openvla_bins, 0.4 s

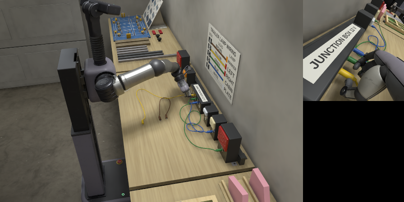R 243 -34 1714, 44 70 57, 13 57 -81, 14, tips 14 22 90, 14 59 92, 5 37 62, -9 34 55. Base. Camera 1845, -4 -81 -59

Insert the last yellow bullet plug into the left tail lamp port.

72 135 99 131 191 153 41 128 128 128 128 125 127 128 128 129 128 128 128 128 128 128
